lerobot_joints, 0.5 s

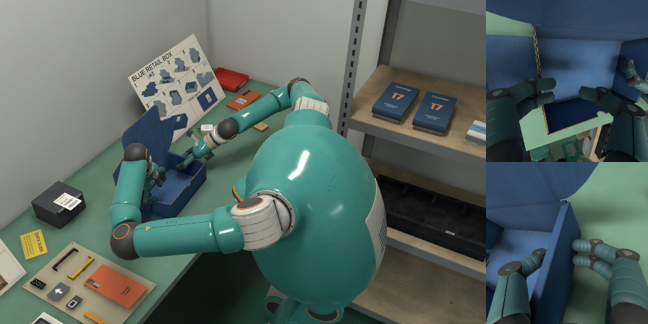R joints 33 74 -38 125 -153 40 -19, 499 -237 30, 70 33 -63, 17 -94 -29, 13, tips 0 -15 130, 12 15 132, -12 15 129. L joints 84 34 -58 93 -102 77 -28, 488 -49 72, 3 -37 -93, -16 -92 36, 32, tips 0 25 129, 12 -23 131, -12 -25 131. Torso joints 444. Base. Camera -187 1023 1201, 26 -73 -63, -95 -33 -1
{"right_j1.pos": 32.6, "right_j2.pos": 74.3, "right_j3.pos": -38.2, "right_j4.pos": 125.3, "right_j5.pos": -152.8, "right_j6.pos": 39.7, "right_j7.pos": -18.9, "right_grip.pos": 10, "right_thumb_x.pos": 0.0, "right_thumb_y.pos": -14.6, "right_thumb_z.pos": 130.2, "right_index_x.pos": 11.5, "right_index_y.pos": 15.1, "right_index_z.pos": 131.6, "right_middle_x.pos": -11.5, "right_middle_y.pos": 15.1, "right_middle_z.pos": 129.4, "left_j1.pos": 83.9, "left_j2.pos": 34.0, "left_j3.pos": -58.5, "left_j4.pos": 92.5, "left_j5.pos": -101.6, "left_j6.pos": 77.2, "left_j7.pos": -28.0, "left_grip.pos": 25, "left_thumb_x.pos": 0.0, "left_thumb_y.pos": 25.1, "left_thumb_z.pos": 129.4, "left_index_x.pos": 11.5, "left_index_y.pos": -22.5, "left_index_z.pos": 130.5, "left_middle_x.pos": -11.5, "left_middle_y.pos": -24.6, "left_middle_z.pos": 131.0, "t1.pos": 443.9, "forward.pos": 0.0, "left.pos": 0.0, "turn_left.pos": 0.0}

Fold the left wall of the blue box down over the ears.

{"right_j1.pos": 47.6, "right_j2.pos": 72.3, "right_j3.pos": -43.0, "right_j4.pos": 128.0, "right_j5.pos": -138.2, "right_j6.pos": 66.7, "right_j7.pos": -18.4, "right_grip.pos": 26, "right_thumb_x.pos": 0.0, "right_thumb_y.pos": -25.6, "right_thumb_z.pos": 130.1, "right_index_x.pos": 11.5, "right_index_y.pos": 24.1, "right_index_z.pos": 130.4, "right_middle_x.pos": -11.5, "right_middle_y.pos": 24.2, "right_middle_z.pos": 130.4, "left_j1.pos": 83.2, "left_j2.pos": 33.9, "left_j3.pos": -58.5, "left_j4.pos": 92.0, "left_j5.pos": -101.5, "left_j6.pos": 76.5, "left_j7.pos": -28.8, "left_grip.pos": 27, "left_thumb_x.pos": 0.0, "left_thumb_y.pos": 25.6, "left_thumb_z.pos": 129.2, "left_index_x.pos": 11.5, "left_index_y.pos": -26.5, "left_index_z.pos": 131.8, "left_middle_x.pos": -11.5, "left_middle_y.pos": -25.8, "left_middle_z.pos": 132.0, "t1.pos": 444.1, "forward.pos": -0.1, "left.pos": -0.1, "turn_left.pos": 0.0}
